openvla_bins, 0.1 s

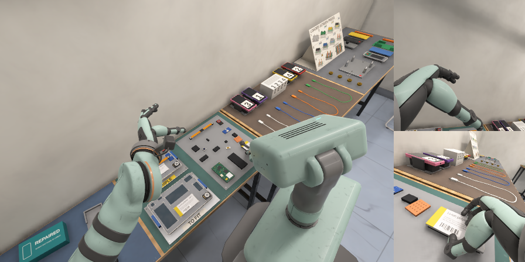R 286 94 1157, -28 29 92, 76 -52 40, 28, tips 13 12 91, 13 68 92, 5 37 59. L -73 -31 554, 57 -33 76, 74 60 -30, 81, tips 13 10 103, 18 -89 104, 3 -89 105. Base. Camera 942, -7 -68 -73

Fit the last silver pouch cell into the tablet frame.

128 127 127 128 128 128 42 128 129 128 128 127 127 128 128 128 128 128 128 128 128 128 255 128 128 128 128 128 128 128 128 128 128 128 128
